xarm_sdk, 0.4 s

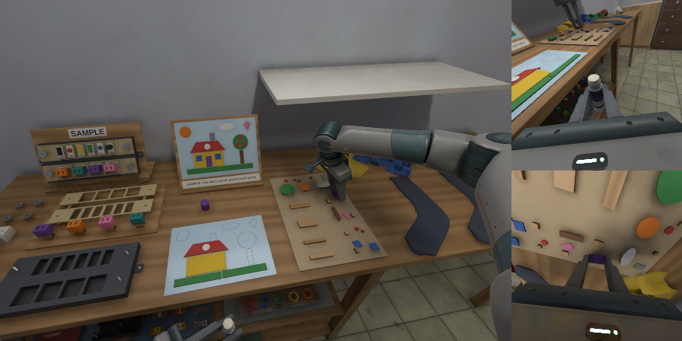R 633 -426 838, 0 -35 -94, 100 9 -4, 39. L 321 1 775, 42 -80 -42, -88 -47 0, 27. Base. Head -12 39. Camera 139 -18 1406, 76 -16 -63, -21 -98 0
right.set_servo_cartesian([633.1, -426.1, 837.8, -177.8, 20.3, 95.7])
right.set_gripper_position(259)
left.set_servo_cartesian([320.7, 0.9, 775.1, 179.8, -65.0, -62.0])
left.set_gripper_position(177)
base.move(0.0, 0.0, 0.0)
head.move(-11.9, 39.0)

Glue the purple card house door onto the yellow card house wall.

right.set_servo_cartesian([568.5, -336.8, 847.2, -179.7, 4.2, 94.0])
right.set_gripper_position(208)
left.set_servo_cartesian([320.5, 1.2, 775.3, 179.9, -65.0, -62.0])
left.set_gripper_position(2)
